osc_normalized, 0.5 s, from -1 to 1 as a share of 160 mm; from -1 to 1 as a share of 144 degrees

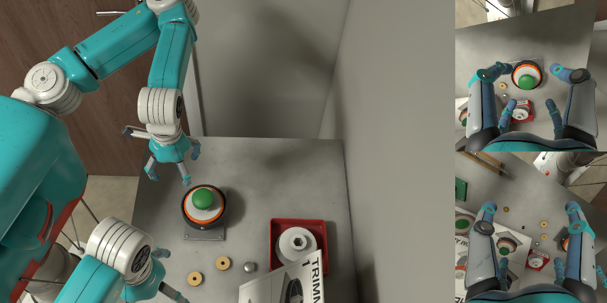R 418 -27 1031, 0 0 -100, 0 100 0, 126, tips 0 -73 123, 72 0 123, 0 72 123, -72 0 123. L 336 249 982, -1 0 -100, -80 60 0, 79, tips 0 46 123, 46 0 123, 0 -46 123, -46 0 123. Camera 657 -174 1830, -22 49 -84, 93 36 -4

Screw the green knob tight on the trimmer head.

done
